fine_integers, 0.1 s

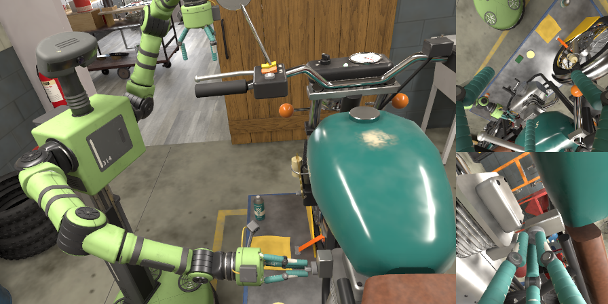R 793 -145 1091, 94 35 -3, -3 14 99, 12. L 404 214 1439, 0 0 -100, 0 100 0, 102. Camera 922 -579 1714, -44 71 -55, 89 44 -14
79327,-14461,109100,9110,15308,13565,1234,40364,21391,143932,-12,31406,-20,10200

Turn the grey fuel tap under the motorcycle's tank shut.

79362,-14678,109000,5918,16118,10978,28,40385,21348,143932,-10,31409,-15,10200
